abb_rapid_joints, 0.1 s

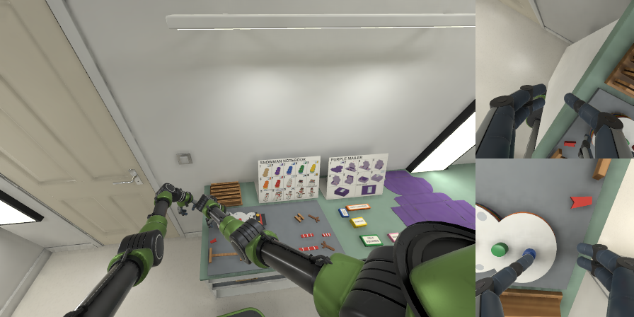R joints -28 37 31 -33 -80 -65, 588 -2 913, -2 11 -99, -21 97 11, 63, tips 0 -40 140, 12 40 141, -12 40 141. L joints 1 39 34 42 -67 90, 681 158 949, 0 0 -100, 27 -96 0, 28, tips 0 23 145, 12 -22 147, -12 -22 146. Torso joints 838. Base. Camera 113 -17 1850, 72 -16 -68, -21 -98 0
T_ROB_R: MoveAbsJ [-28.0,37.5,30.8,-33.0,-80.1,-64.7], vmax, fine, tool0;
T_ROB_R: g_MoveTo 63.2;
T_ROB_R: Set_thumb [0.0,-40.3,139.5];
T_ROB_R: Set_index [11.5,40.0,140.8];
T_ROB_R: Set_middle [-11.5,40.0,141.3];
T_ROB_L: MoveAbsJ [0.5,39.0,33.6,42.4,-66.9,89.9], vmax, fine, tool0;
T_ROB_L: g_MoveTo 27.7;
T_ROB_L: Set_thumb [0.0,23.1,145.1];
T_ROB_L: Set_index [11.5,-21.6,146.7];
T_ROB_L: Set_middle [-11.5,-21.8,146.4];
Set_torso [837.6];
Set_base [0.0,0.0,0.0];

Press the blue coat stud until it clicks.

T_ROB_R: MoveAbsJ [-27.1,37.3,29.6,-31.7,-77.9,-65.3], vmax, fine, tool0;
T_ROB_R: g_MoveTo 65.1;
T_ROB_R: Set_thumb [0.0,-42.4,142.6];
T_ROB_R: Set_index [11.5,39.9,140.9];
T_ROB_R: Set_middle [-11.5,39.9,141.4];
T_ROB_L: MoveAbsJ [0.5,39.5,32.6,42.5,-66.6,89.7], vmax, fine, tool0;
T_ROB_L: g_MoveTo 28.4;
T_ROB_L: Set_thumb [0.0,23.3,145.0];
T_ROB_L: Set_index [11.5,-21.5,146.8];
T_ROB_L: Set_middle [-11.5,-22.4,147.0];
Set_torso [836.8];
